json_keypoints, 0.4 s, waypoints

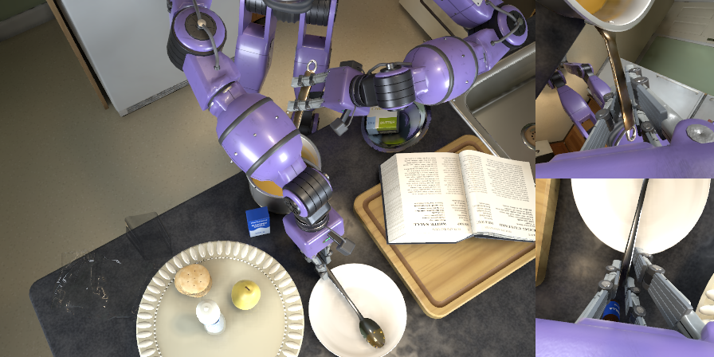R 639 242 37, 16 20 -97, 76 -64 0, 15. L 314 123 132, -19 -74 -65, 30 -67 68, 15. Camera 976 234 1154, -40 -12 -91, -25 97 -2
{"right": {"points": [619.7, 218.7, 152.6, 625.8, 253.5, 36.6, 652.3, 231.2, 36.5]}, "left": {"points": [337.2, 211.5, 210.1, 319.7, 111.2, 144.2, 309.3, 134.9, 120.3]}}

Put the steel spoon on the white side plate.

{"right": {"points": [619.7, 218.3, 149.0, 631.6, 248.5, 33.0, 646.9, 235.6, 33.0]}, "left": {"points": [337.3, 210.8, 210.5, 319.6, 111.9, 143.0, 310.2, 133.4, 121.4]}}
